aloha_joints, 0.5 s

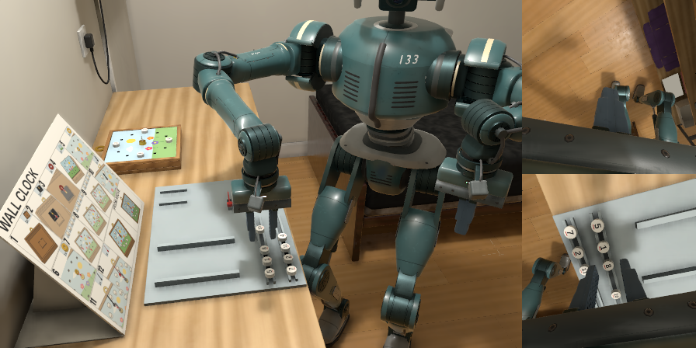R joints 96 21 -101 76 -82 84 17, 536 -95 84, -1 -1 -100, 60 -80 0, 31. L joints 96 59 -86 111 97 -98 -132, 421 260 147, -1 0 -100, -8 -100 0, 0. Torso joints 321. Base. Camera 1197 288 690, -74 -43 -52, -48 87 -3
[1.674, 1.028, -1.502, 1.937, 1.684, -1.702, -2.304, 0.00, 1.682, 0.370, -1.758, 1.323, -1.429, 1.464, 0.292, 0.28, 0.321, 0.000, 0.000, 0.000]

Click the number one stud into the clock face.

[1.673, 1.028, -1.501, 1.936, 1.685, -1.701, -2.304, 0.00, 1.632, 0.317, -1.773, 1.264, -1.459, 1.419, 0.289, 0.28, 0.321, 0.000, 0.000, 0.000]
